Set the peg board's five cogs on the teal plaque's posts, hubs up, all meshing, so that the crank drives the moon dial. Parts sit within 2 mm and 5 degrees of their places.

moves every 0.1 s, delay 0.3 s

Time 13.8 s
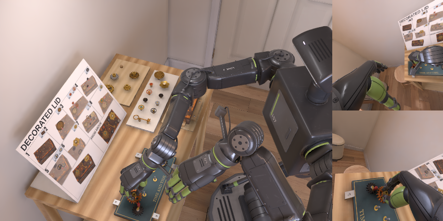C551 R476770382494600495411492456005t514535624i524555626m506556625r490542556l478542551e528726468 L519703358500600501598500522096t515512623i521394624m504394625r487393622l472396602e584693311

R501505502
R501505501
R501505501
R501504501
hold
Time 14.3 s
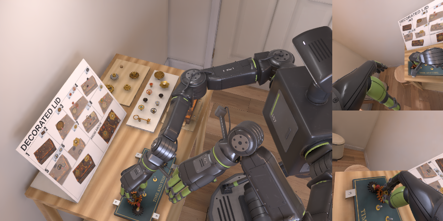C551 R476773382494600495411492456005t515535624i524555626m506555625r490542556l478542551e528727468 L519703358500600501597500522096t515512623i521394624m504394625r487393622l472396602e584693311

hold
R501500502
R501500502501501500500
R500500502502502499500
R500500502501500499500
hold
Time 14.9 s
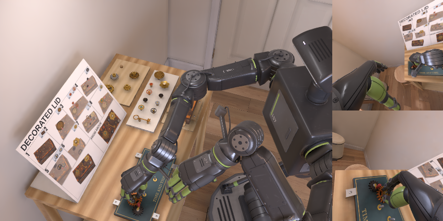C551 R475775382494600495411492456005t515535624i524555626m506555625r490542556l478542551e529728468 L519703358500600501598500522096t515512623i521394624m504394625r487393622l472396602e584693311

R501500502500502500500
R501501502500504500500
R501502502500501500500
R501503502
hold
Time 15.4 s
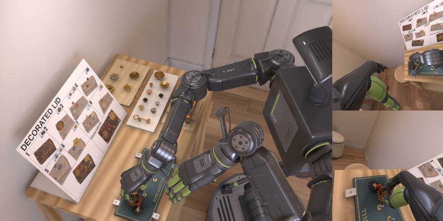C551 R475775382494600497410493457005t515535624i524555626m506555625r490542556l478542551e529728467 L519703358500600501598500522096t515512623i521394624m504394625r487393622l472396602e584693311

hold
Rt500509498i499494498m500496499
R501502502t500502500i500499500m500499500
R501501502t500499500i500502500m500502500
R501500502t500497500i500504500m500504500
R501493502t500493499i500508499m500508500r500500501l500500501
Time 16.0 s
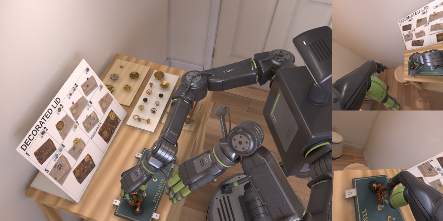C551 R475775382494600496410493458005t515535624i524555626m507555625r490542556l478542551e529728466 L519703358500600501598500522096t515512623i521394624m504394625r487393622l472396602e584693311

R500484502t500485500i499515499m500516500r500500503l501498503
R500475504t500486500i499514499m500512500r500499503l500499503
R501472509t500495501i499506500m500506501r500498507l501498505
R501474518500501500500t500501500l500499503
R500478528500502499500t500503500i500498500r500500504
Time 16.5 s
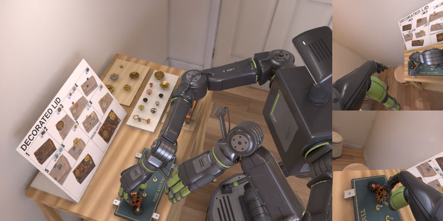C551 R475773383494600497409494458022t515528624i524565625m507564625r490542557l478541552e529726467 L519703358500600501598500522096t515512623i521394624m504394625r487393622l472396602e584693311

R498483539501503499500r500500502l500500502
R498488547501504499500r500500502
R498491553500505499500
R499494555500505499500l501500501
R499497555500506499500l501500501
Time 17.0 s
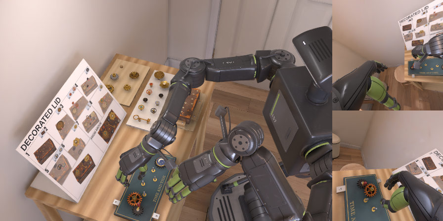C551 R475761394495600497408494461032t515523624i523570625m507570626r490541564l478539557e527720477 L519703358500600501598500522096t515512623i521394624m504394625r487393622l472396602e584693311

R499499555501506499500e507503542
R498499555501506499500e511504541
R498499556500507498500
R498499555500507498500
R498499557501507499500
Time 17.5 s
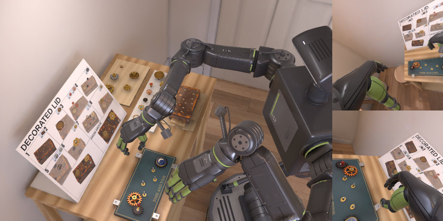C551 R474759423495600498405495470032t515524624i524570625m507570626r490540566l479539559e529719502 L519703358500600501598500522096t515512623i521394624m504394625r487393622l472396602e584693311

R498499556501507499500
R498499555501507499500
R497499555501507499500
R496498556500506499500
R495498556500506499500
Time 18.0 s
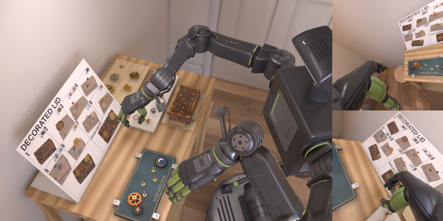C551 R473759452497600499402497482032t515524624i524570625m507570626r490540566l479539559e537720523 L519703358500600501598500522096t515512623i521394624m504394625r487393622l472396602e584693311

R495499555501506499500
R493499554501506499500
R490499554500506499500
R486500550500505499500
R483502544501504500500
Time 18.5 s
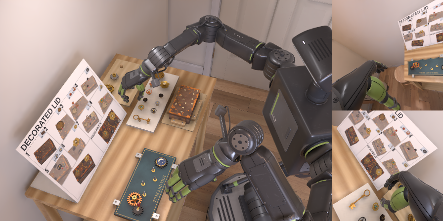C551 R470758482499600500400499494032t515524624i524570625m507570626r490540566l479539559e548720538 L519703358500600501598500522096t515512623i521394624m504394625r487393622l472396602e584693311

R484509536
R488516527500502500500
R494517515
R498514506
R500510501
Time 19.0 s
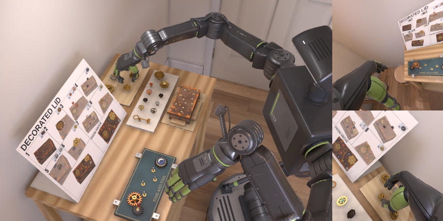C551 R463760507500600501400500502032t515524624i524570625m507570626r490540566l479539559e554721543 L519703358500600500598500522096t515512623i521394624m504394625r487393622l472396602e584693311

R501506500
hold
hold
R501499499
hold
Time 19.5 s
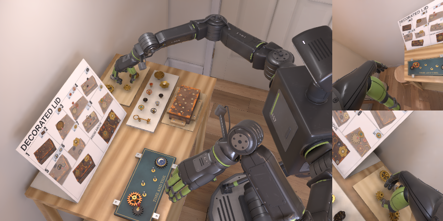C551 R461768512501600500400501503032t515524624i524570625m507570626r490540566l479539559e554724543 L519703358500600500598500522096t515512623i521394624m504394625r487393622l472396602e584693311

hold
hold
R501498498
hold
R501498498
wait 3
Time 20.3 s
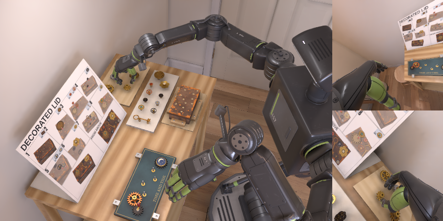C551 R461768511500600500400500503032t515524624i524570625m507570626r490540566l479539559e554724543 L519703358500600500598500522096t515512623i521394624m504394625r487393622l472396602e584693311

R502504500t500505500i500496500m500494500
R502509500
R502512500t500505500i500496500m500494499
R501511500t500504500i500496500m500494499
R501507500t500504500i500496500m500495500
R501503499t500504500i500495500m500495500
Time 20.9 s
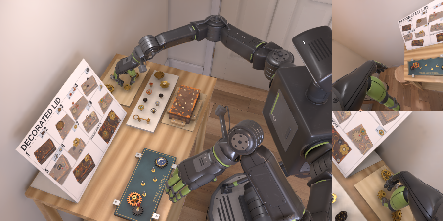C551 R461771511500600500400500503023t515528624i524567625m507565626r490540566l479539559e554724543 L519703358500600500598500522096t515512623i521394624m504394625r487393622l472396602e584693311

R501501499t500504500i500495500m500495500
Rt500504500i500495500m500495500
Rt499500500i500495500m499500500
Ri500497500m500501500
R502500500t500507498i499498499m500497499
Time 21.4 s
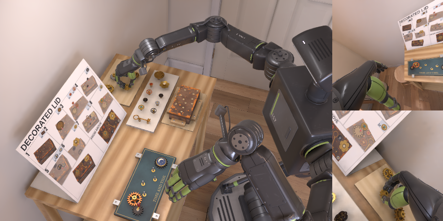C551 R461774511500600500400500503012t515532625i524560625m507558625r490540566l479539559e554726543 L519703358500600500598500522096t515512623i521394624m504394625r487393622l472396602e584693311

Rt501513496i499496498m500494498r500500497l500500498
Rt502517495i499493497m499492497
Rr500500497l501500497
Rr500500497
Ri499495498l501501498
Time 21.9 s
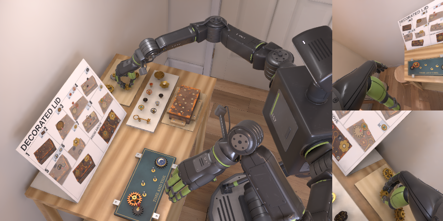C551 R461774511500600500400500503011t515532625i524559626m507558626r490540564l479539558e554726543 L519703358500600500598500522096t515512623i521394624m504394625r487393622l472396602e584693311

R500498499r500500497l500500498
R500491499
R501481499r500501497l500500498
R502473495500499501500
R505471490t501512496r500501498l500501498
R508474481501498500500t500509497i499496499m500496498r500501498
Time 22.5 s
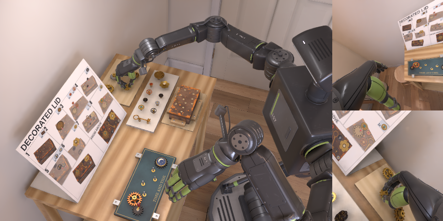C551 R461773511501600500400501503007t515534624i524556625m506555624r490540560l479540554e554725543 L519703358500600500598500522096t515512623i521394624m504394625r487393622l472396602e584693311

R511478472501497500500
R514485462500497500500r500501499l500501499
R517490456500496500500r500501499e492495493
R518495453501495500500e490495491
R518497450501495501500t501511496i498494498m500495497
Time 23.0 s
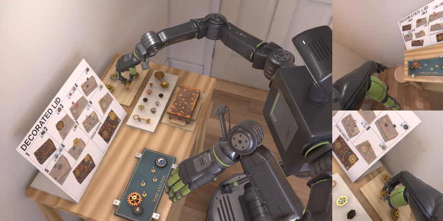C551 R464760503500600501400500500006t515536624i524557625m506555625r490542557l478541552e553722543 L519703358500600500598500522096t515512623i521394624m504394625r487393622l472396602e584693311

R516499449501495501500t501513496m500494497
R514499449500494500500
R512499449500493500500t500511497m500495498
R511499448501493500500t500508497i499495498
R511499448501494501500
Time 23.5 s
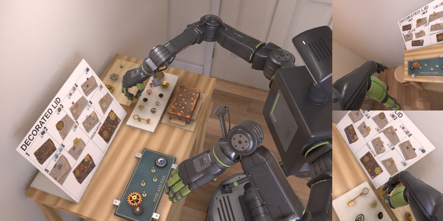C551 R472758478498600502400499492005t515536624i524557625m506555624r490543556l478542551e547720537 L519703358500600500598500522096t515512623i521394624m504394625r487393622l472396602e584693311

R509499448500494501500t500509497
R508499448500493501500i499496499m500496498
R507499448501493501500
R507499448501494501500
R507499449500494501500
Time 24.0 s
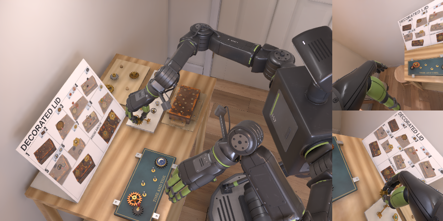C551 R477758450497600503402498480006t515535624i523557625m506555625r490543556l478542551e537720522 L519703358500600500598500522096t515512623i521394624m504394625r487393622l472396602e584693311

R507499449500494501500
R506499449501494501500
R506499448501495501500
R506500448500495501500
R506503450500496501500
